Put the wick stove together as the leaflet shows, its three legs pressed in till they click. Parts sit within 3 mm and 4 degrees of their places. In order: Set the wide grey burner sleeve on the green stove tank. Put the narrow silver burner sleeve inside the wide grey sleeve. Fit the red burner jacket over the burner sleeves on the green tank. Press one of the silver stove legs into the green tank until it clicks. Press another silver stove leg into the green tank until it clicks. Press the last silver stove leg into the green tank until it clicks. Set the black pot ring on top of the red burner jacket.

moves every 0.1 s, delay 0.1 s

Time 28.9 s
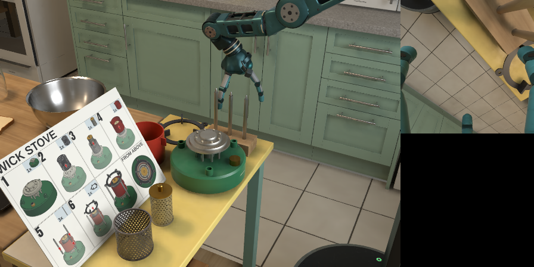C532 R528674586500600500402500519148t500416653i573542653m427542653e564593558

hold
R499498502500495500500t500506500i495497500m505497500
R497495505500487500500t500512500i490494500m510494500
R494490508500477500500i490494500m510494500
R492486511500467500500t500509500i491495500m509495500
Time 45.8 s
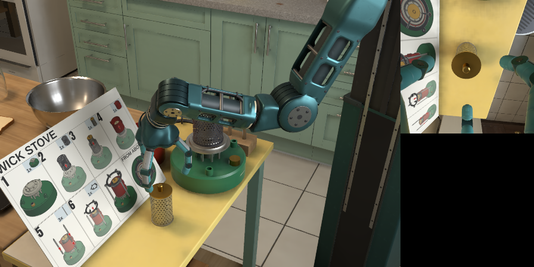C532 R474669472500600501563500422102t500440652i551530653m449530653e550621470

hold
hold
hold
R500507500t500507500i495497500m505497500
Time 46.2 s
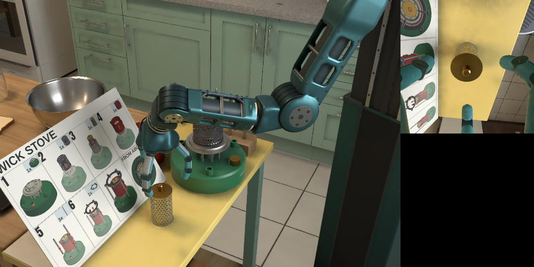C532 R474669472500600500563500422102t500440652i551530653m449530653e550621470

R500513501t500513500i490494500m510495500
R500515501i490494500m510494500
R499513501t500510500i490494500m510494500
R500507500t500511500i490494500m510494500
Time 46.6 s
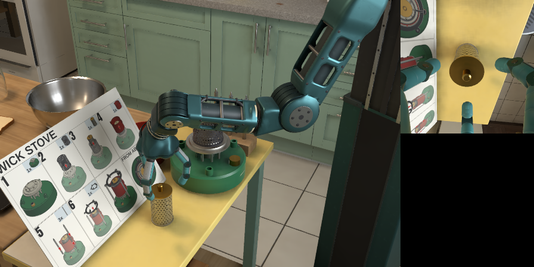C532 R474675472500600500563500422081t500452652i543525653m457525653e550621470

R500502500t500511500i490494500m510494500
Rt500512500i489494500m511494500
Rt500511500i489494500m511494500
Rt500503499i496498499m504498499
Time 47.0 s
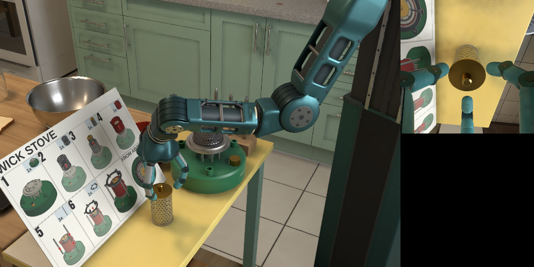C532 R474676472500600500563500422054t500465653i531518653m469518653e550621470

Rt500507498i491495497m509495497
Rt500511497i487492495m513492495
Rt500499501i500500501m500500501
Rt500501502i500500502m500500502
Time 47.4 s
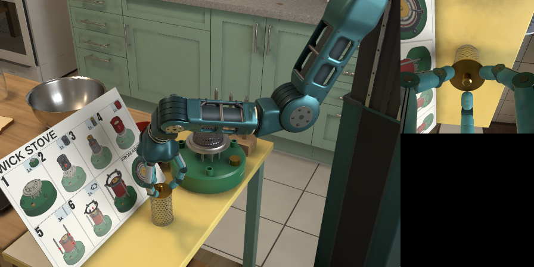C532 R474676472500600500563500422030t500476650i520511650m480511650e550621470

Rt500501502i501501503m499501503
Rt500504500
Rt500505500i496498500m504498500
Rt500505500i496497500m504497500
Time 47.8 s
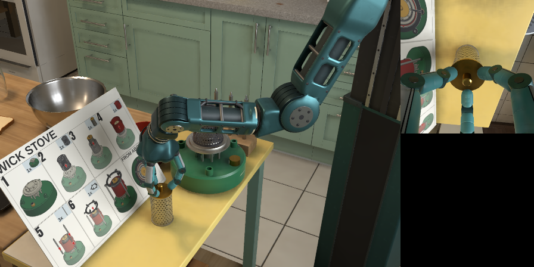C532 R474676472500600500563500422032t500476652i521512653m479512653e550621470

Ri496497500m504497500
Rt500505500i496498500m504498500
Rt500505500i496497500m504497500
Rt500505500i496497500m505497500
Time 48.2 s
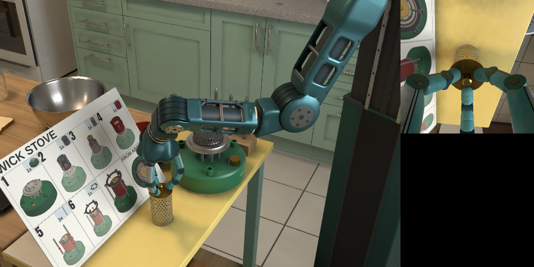C532 R474676472500600500563500422021t500481653i517510653m483510653e550621470

Rt500505500i496497500
Rt500505500i495497500m505497500
Rt500505500i495497500m505497500
Rt500500499i499500500m503499500
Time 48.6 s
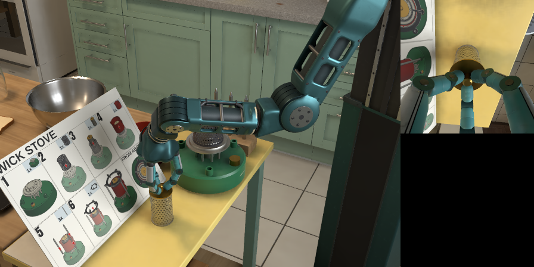C532 R474676472500600500563500422011t500487653i512507653m488507653e550621470

Rt500508495i489494493m510494493
Rt500516491i480488486m520489486
Rt500522487i474485480m526485480
Rt500521488
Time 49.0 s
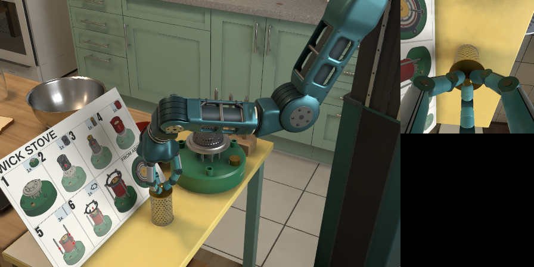C532 R474676472500600500563500422008t500488652i511506652m489506652e550621470

R500499500
R500496500e500496500
R500490500e500491500
R500487500e500488500
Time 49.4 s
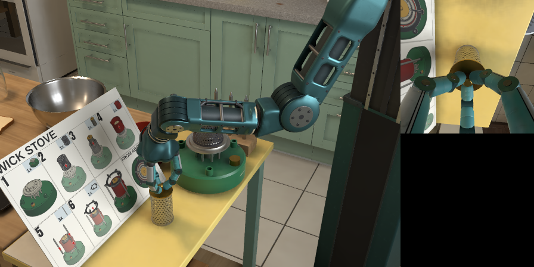C532 R474675472500600500563500422007t500489652i511506652m489506652e550619470

R500490500e500490500
hold
hold
R500500500
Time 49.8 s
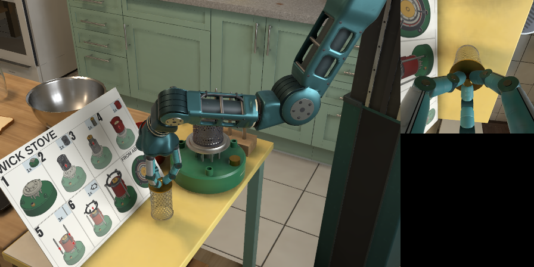C532 R474672472500600500563500422007t500489652i511506652m489506652e550617470

hold
hold
R503491505
R506481512500499500500
R510470520500498500500
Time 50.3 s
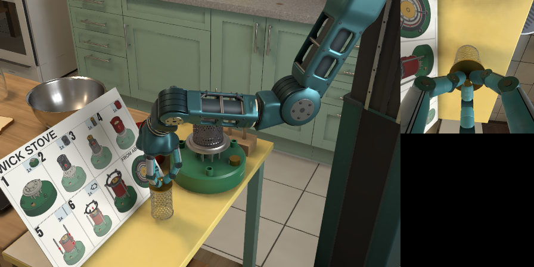C532 R475669474500600500563500422007t500489652i511506652m489506652e552617471

R513461525500498500500
R515455529500498499500
R516453530500497499500
R516452532500497499500
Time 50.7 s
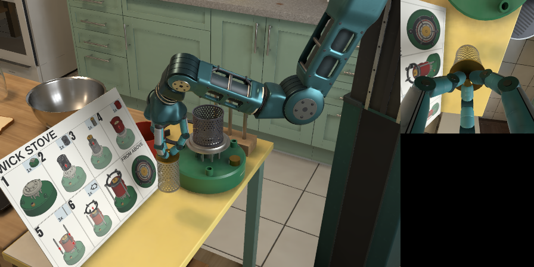C532 R481651485500600500566500424007t500489652i511506652m489506652e554618475

R516452532500497499500
R517452533
R518454534500498500500
R521463539500498500500
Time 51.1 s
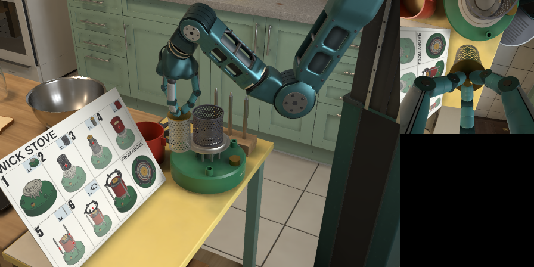C532 R488630500499600500568500427007t500489652i511506652m489506652e549616482

R525475543
R528488541500502499500
R529497536500505499500
R524504524500506499500
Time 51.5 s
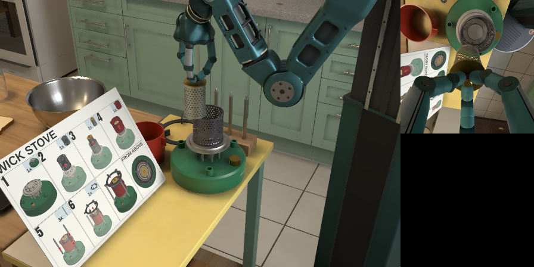C532 R499621518499600499568500426007t500489652i511506652m489506652e550615490

R515506511501505499500
R507504503501503500500t500519489
hold
R499500500
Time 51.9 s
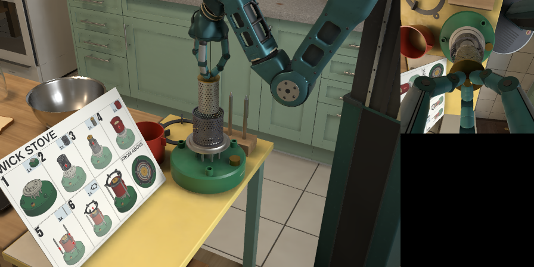C532 R505623522500600500563500422007t500489652i511506652m489506652e554617491

R499500501
R500501501
R499508500
R498517500
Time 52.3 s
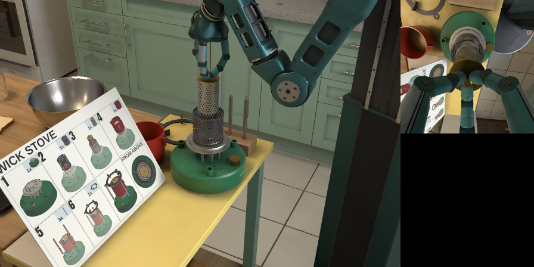C532 R504624523500600500563500422007t500489652i511506652m489506652e554617490

R499528499
R500536499
R500535500
R500530500
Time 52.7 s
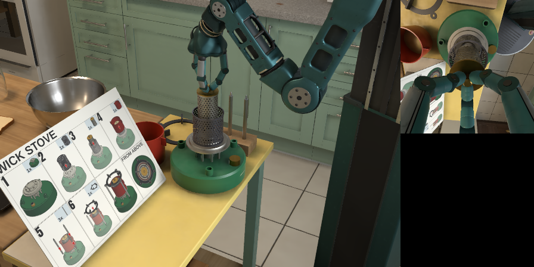C532 R504637523500600500563500422007t500489652i511506652m489506652e563620486

R501521500
R501512500
R500505500
hold
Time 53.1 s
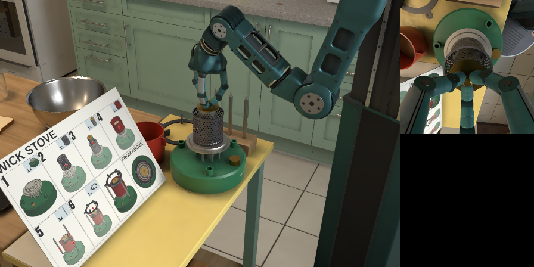C532 R504645523500600500563500422007t500489652i511506652m489506652e566621484

hold
Rt500510495i487492492m514492491
R500499500t500501500i499500500m501500500
Rt500499500i501500500m499500500
R500498500t500499500i501501500m499501500
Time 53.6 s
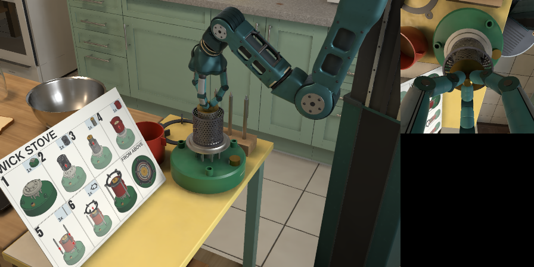C532 R504645523500600500563500422010t500487652i512507653m488507653e566621484

R500492500t500498499i501501499m499501499
R499485500500501500500t500498499i502501499m498501499
R497479501500506500500t500491500i507504500m493504500
R492477503500512500500t500486501i512507501m488507501
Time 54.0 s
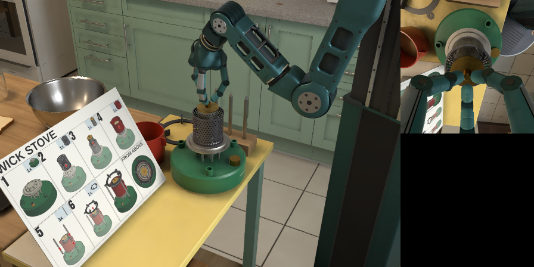C532 R504639523499600500560500420016t500484652i514508652m486508652e563620486

R478479509500519499500t500482501i516509501m485509501
R462482516500524499500t500481500i517510500m483510500
R450485521500527500500t500481500i517510500m483510500
R445488523500528500500t500481500i517510500m483510500
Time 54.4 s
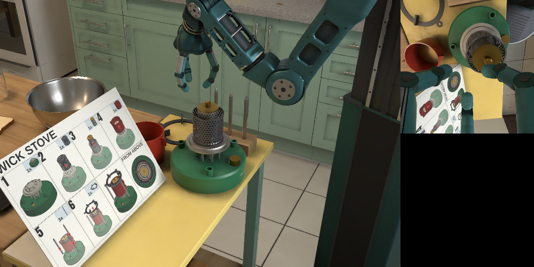C532 R489631529500600500529500404059t500461652i533519652m468519653e543612492

R446489523500527500500t500482500i517510500m483510500
R449490522500525500500t500482500i517510500m483510500
R455493519501522500500t500482500i517510500m483510500
R461497517501519501500t500482500i516509500m484510500
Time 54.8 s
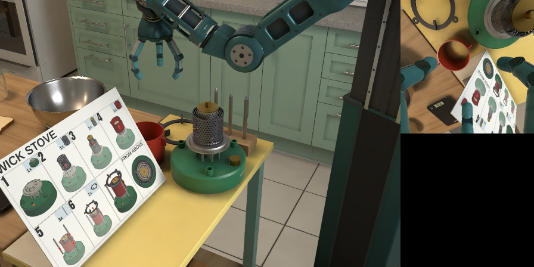C532 R466627538501600499491499400105t500439653i553530653m447530653e522593499

R470505513501514501500t500484500i514508500m486508500
R483514507500508501500m491505499
R493515502500504501500m495503499
R499508501
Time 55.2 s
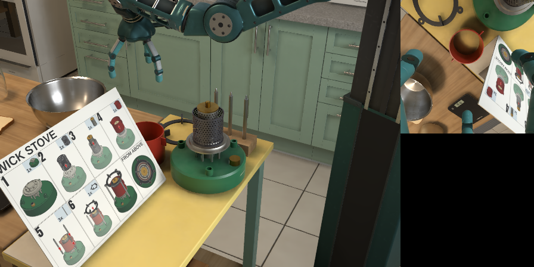C532 R457631542501600499476500403137t500423653i566538653m434538653e514581502

R500502500
hold
hold
R500502500
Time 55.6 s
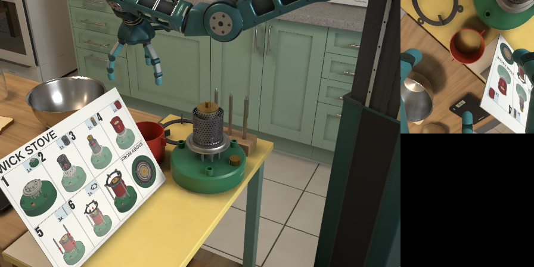C532 R457632542500600500476500403138t500423653i567538653m433539652e514581502

R500506500e501507500
R501512500e500514500
R501517500e500519500
R500521500e500521500
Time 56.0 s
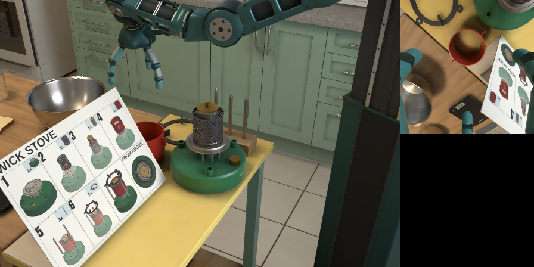C532 R457637542500600500476500403138t500423653i567538653m433539652e514586502

R499526500e500522500
R500527500e500522499
R500523500e501521499
R500519500e500520500
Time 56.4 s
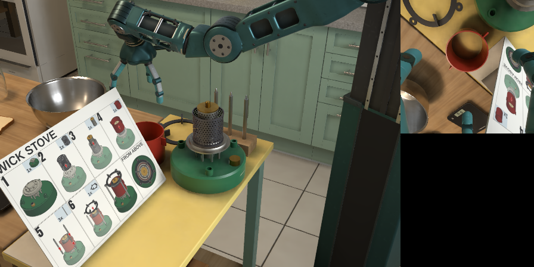C532 R457648542500600500476500403138t500423653i567538653m433539652e515596502

R500518500e500520500
R500519500e500521500
R500522500e500522500
R500522500e500522500
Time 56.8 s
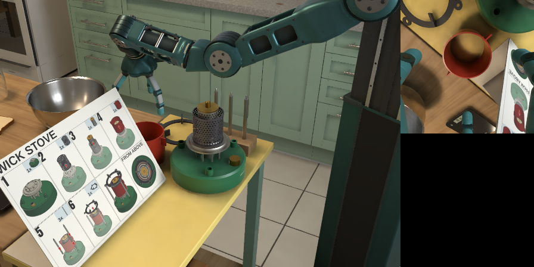C532 R457657542500600500476500403138t500423653i567538653m433539652e514605502

R500521500e500521500
R500520499e500521499
R500520499e500521499
R500520500e500521500
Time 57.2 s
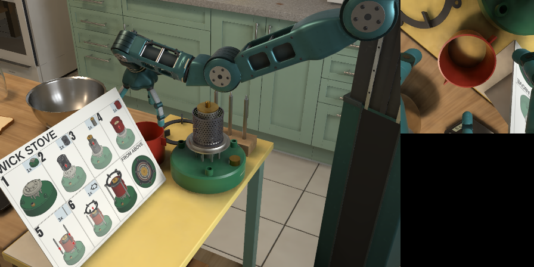C532 R457667542500600500476500403138t500423653i567538653m433539652e514615502

R500519500e500521500
R500516500e500521500
R500511500e500515500
hold
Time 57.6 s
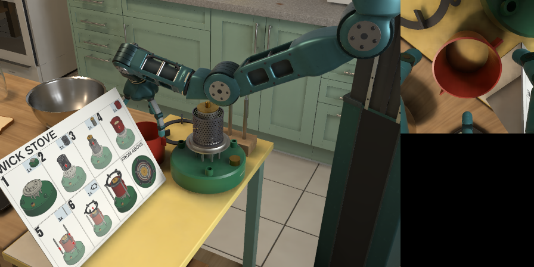C532 R457674542500600500476500403138t500423653i567538653m433539652e514623502

hold
hold
hold
R501513500
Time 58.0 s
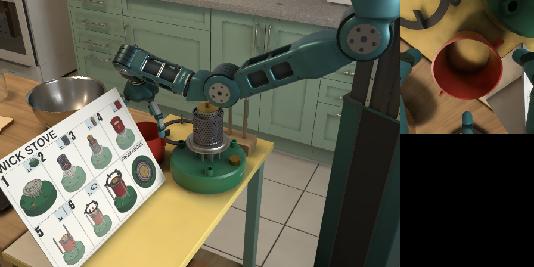C532 R457674542500600500476500403138t500423653i567538653m433539652e514623502

R501524500
R500526500
R499522500
R500513500
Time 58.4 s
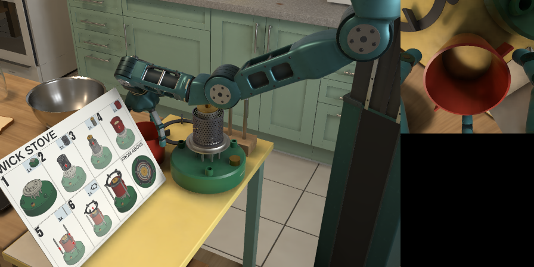C532 R457684542501600500476500403138t500423653i567538653m433539652e515624502

hold
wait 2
Rt500504500i499499500m502499500
Rt500509500i494497500m507496500
Rt500512500i491495500m510494500
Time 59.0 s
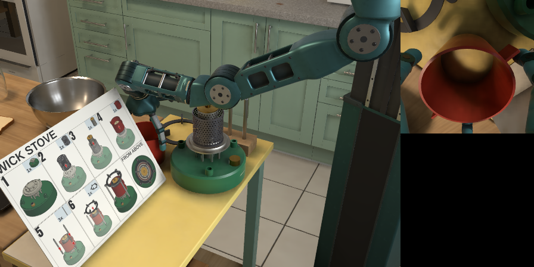C532 R457685542500600500476500403135t500425653i566538653m434538653e515624502

Rt500509500i491495500m510494500
Rt500506500i491495500m510494500
Rt500504500i492495500m500500501
Rt500498501i495497501m507496501
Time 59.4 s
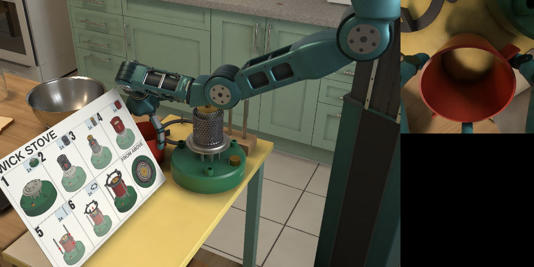C532 R457685542500600500476500403114t500435653i556533653m443533652e515624502

Rt500509501i482489500m521488500
Rt500521500i469482497m536479495
Rt500526499i466480495m537478494
hold
